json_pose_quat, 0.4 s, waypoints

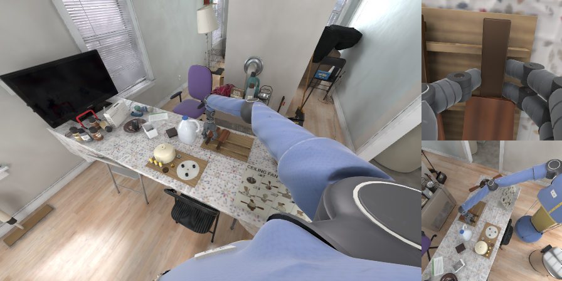R 954 -372 806, -5 5 -100, 72 70 0, 22, tips 0 -22 176, 15 23 177, -15 22 178. Base. Head -23 46. Camera 135 -38 1700, 64 -27 -72, -39 -92 0
{"arm": {"position": [0.954, -0.372, 0.806], "rotation": [0.032, -0.389, -0.921, -0.013], "gripper": 0.022, "thumb": [0.000, -0.022, 0.176], "index": [0.015, 0.023, 0.177], "middle": [-0.015, 0.022, 0.178]}, "base": [0.000, 0.000, 0.000], "head": [-0.399, 0.799]}

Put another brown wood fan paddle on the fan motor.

{"arm": {"position": [0.955, -0.373, 0.829], "rotation": [0.032, -0.389, -0.921, -0.012], "gripper": 0.007, "thumb": [0.000, 0.000, 0.166], "index": [0.015, 0.006, 0.172], "middle": [-0.015, 0.004, 0.172]}, "head": [-0.397, 0.799]}
